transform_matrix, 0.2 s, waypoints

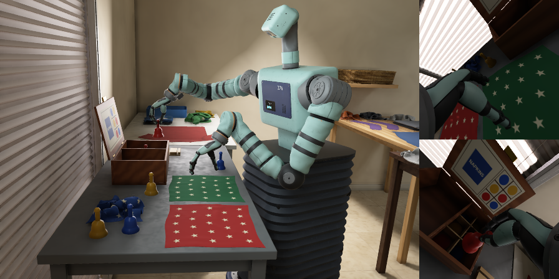R 476 -362 197, 0 0 -100, 94 -33 0, 4, tips 13 33 105, 18 48 104, 3 50 104. L 405 -2 80, 0 1 -100, -100 0 0, 81, tips 13 10 103, 18 -89 104, 3 -89 105. Base. Camera 875 1062 478, -40 -88 -24, -91 41 3
right matrix: 0.334 0.942 0.002 0.476 0.942 -0.334 0.000 -0.362 0.001 0.002 -1.000 0.197; gripper: 0.004; thumb: 0.013 0.033 0.105; index: 0.018 0.048 0.104; middle: 0.003 0.050 0.104
left matrix: 0.000 -1.000 -0.003 0.405 -1.000 0.000 0.005 -0.002 -0.005 0.003 -1.000 0.080; gripper: 0.081; thumb: 0.013 0.010 0.103; index: 0.018 -0.089 0.104; middle: 0.003 -0.089 0.105
base: 0.000 0.000 0.000

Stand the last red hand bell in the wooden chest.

right matrix: 0.363 0.932 0.001 0.478 0.932 -0.363 0.001 -0.356 0.001 0.001 -1.000 0.196; gripper: 0.000; thumb: 0.013 0.044 0.101; index: 0.018 0.043 0.102; middle: 0.004 0.045 0.102
